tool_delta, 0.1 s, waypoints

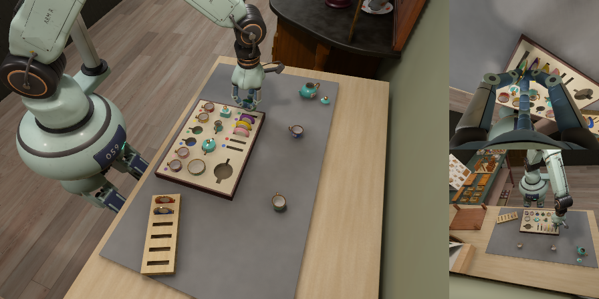R 25 585 609, -1 100 1, -36 0 -93, 1, tips 0 -10 146, 5 5 145, -7 5 145. Base. Camera 682, -7 80 60, 100 8 0

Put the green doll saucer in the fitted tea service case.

R500500506500501499499t500510495i489492492m510493493 B499500500
